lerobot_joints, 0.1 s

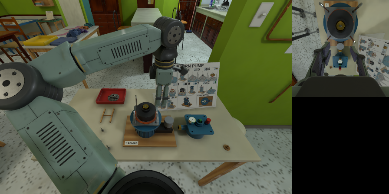R joints -57 114 66 117 57 99 22, 590 -60 266, -1 0 -100, 100 0 -1, 58. Torso joints 619. Base. Head 0 43. Camera 238 0 594, 73 0 -68, 0 -100 0
{"j1.pos": -57.2, "j2.pos": 113.9, "j3.pos": 65.6, "j4.pos": 116.6, "j5.pos": 57.1, "j6.pos": 99.0, "j7.pos": 22.5, "grip.pos": 48, "t1.pos": 619.3, "forward.pos": 0.0, "left.pos": 0.0, "turn_left.pos": 0.0, "pan.pos": 0.0, "tilt.pos": 43.0}

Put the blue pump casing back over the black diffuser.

{"j1.pos": -46.2, "j2.pos": 113.6, "j3.pos": 67.7, "j4.pos": 114.7, "j5.pos": 58.7, "j6.pos": 98.4, "j7.pos": 14.2, "grip.pos": 49, "t1.pos": 619.2, "forward.pos": -0.1, "left.pos": -0.2, "turn_left.pos": 0.0, "pan.pos": 0.1, "tilt.pos": 43.0}
